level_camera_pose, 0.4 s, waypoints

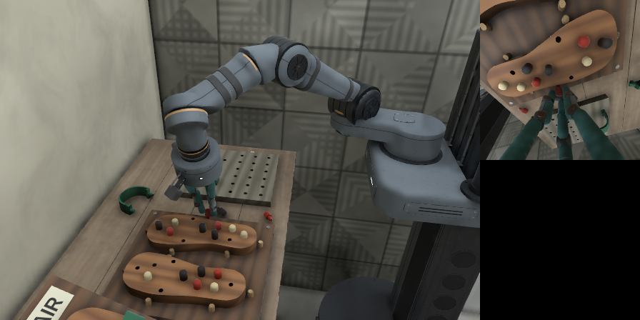R -77 600 735, 8 96 27, -98 13 -18, 19. Camera 648, 0 54 84, 100 0 0
R481650434508596527402513482019

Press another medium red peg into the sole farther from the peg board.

R479645431505598520403510476017
